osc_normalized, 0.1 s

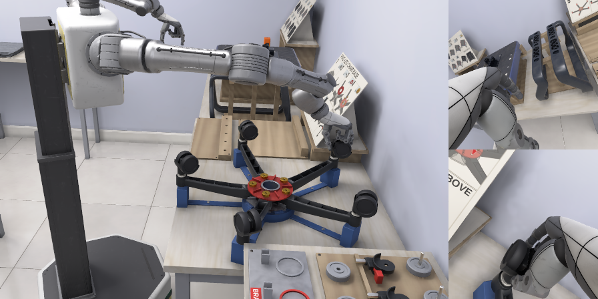R 799 -406 934, 14 -6 -99, 90 -41 16, 28, tips 14 23 133, 18 86 135, 7 48 68, -12 47 60. L 485 522 1093, 0 0 -100, -100 0 0, 53, tips 11 -4 134, 17 -98 136, 7 -47 80, -11 -44 71. Base. Camera -137 -1511 1620, 36 81 -46, 92 -39 4

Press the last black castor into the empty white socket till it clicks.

[0.000, 0.000, 0.000, 0.000, 0.000, 0.000, 0.75, 0.000, 0.000, 0.000, 0.000, 0.000, 0.000, 0.000, 0.000, 0.000, 0.000, 0.000, 0.000, 0.002, -0.001, -0.001, 0.000, 0.000, 0.000, -0.02, 0.000, 0.000, 0.000, 0.000, 0.000, 0.000, 0.000, 0.000, 0.000, 0.000, 0.000, 0.000, 0.000, 0.000, 0.000]
